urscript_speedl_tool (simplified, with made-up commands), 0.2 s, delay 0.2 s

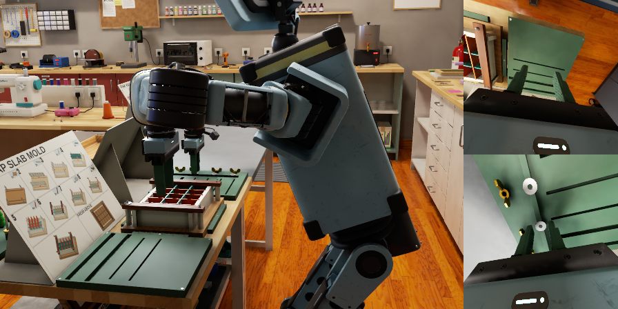R -145 528 1755, 0 100 0, -19 0 -98, 29. L -164 371 1102, 1 100 0, -19 0 -98, 50. Base. Camera 555, -1 26 97, 100 2 0

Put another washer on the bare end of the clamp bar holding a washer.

right: speedl(in_tool([-0.002, 0.000, 0.002, 0.00, 0.00, 0.00]), a=5)
right: rq_move(188)
left: speedl(in_tool([0.000, 0.000, 0.000, 0.00, 0.00, 0.00]), a=5)
left: rq_move(139)
set_base([0.000, 0.000, 0.00])
